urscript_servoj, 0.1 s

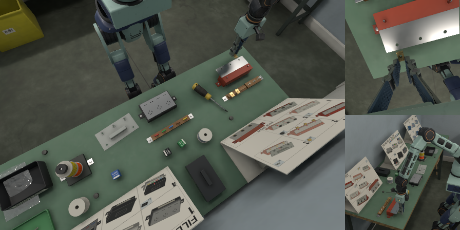R joints -34 49 18 100 -24 35 66, 374 371 58, 0 0 -100, 0 -100 0, 15. Torso joints 373. Base. Camera 681 -218 701, -26 21 -94, 52 85 5
servoj([-0.5886, 0.8586, 0.3127, 1.7446, -0.4248, 0.6053, 1.1532])
rq_move(227)
set_torso([0.373])
set_base([0.000, 0.000, 0.0000])

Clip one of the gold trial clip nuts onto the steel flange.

servoj([-0.5801, 0.8679, 0.3145, 1.7231, -0.4230, 0.6177, 1.1396])
rq_move(255)
